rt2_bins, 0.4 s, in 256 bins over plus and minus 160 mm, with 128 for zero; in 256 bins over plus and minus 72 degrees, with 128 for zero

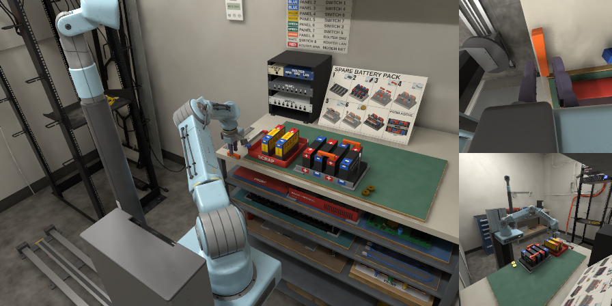R 590 379 37, 0 0 -100, 100 0 0, 21. Base. Camera -372 -425 836, 64 55 -54, 60 -79 -9

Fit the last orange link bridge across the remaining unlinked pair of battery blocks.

0 130 128 113 128 128 129 182 128 128 128
